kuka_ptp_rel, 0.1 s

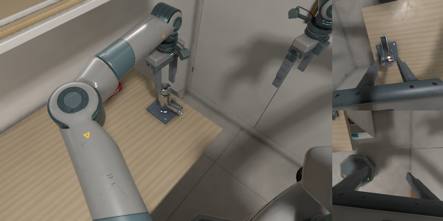R joints 8 110 9 125 -64 92 -145, 376 -471 204, 0 0 -100, 0 -100 0, 128. L joints 103 0 -88 72 -79 95 -95, 619 -111 155, 0 0 -100, -20 98 0, 60. Torso joints 587. Base. Camera 155 218 771, 48 -35 -81, -57 -82 2

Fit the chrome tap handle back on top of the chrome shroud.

R: PTP_REL {A1 -0.05, A2 0.03, A3 0.03, A4 0.00, A5 0.02, A6 -0.03, A7 0.00}
L: PTP_REL {A1 0.95, A2 1.45, A3 0.78, A4 3.31, A5 1.10, A6 0.61, A7 2.14}
L: GRIP(99.7)
